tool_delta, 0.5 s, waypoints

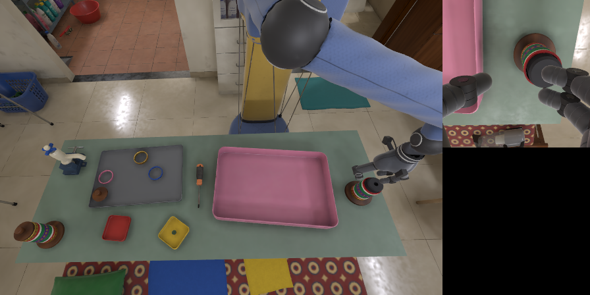R 522 731 260, 2 100 -1, 100 -2 -5, 57, tips 0 -41 167, 15 39 167, -15 39 168. Base. Camera 914, -3 88 48, 100 4 0

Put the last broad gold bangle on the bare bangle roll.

R517368495501501500496t500500498i500499498m500499498 B500500500
